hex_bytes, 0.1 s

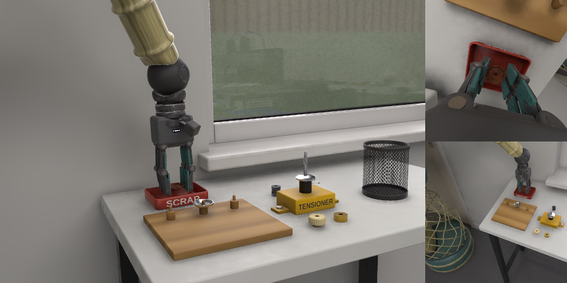R -89 248 889, 1 100 0, -91 1 -40, 36. Base. Camera 1222, -1 18 98, 100 4 0

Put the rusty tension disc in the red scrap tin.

80480281F800800800B7C800800800
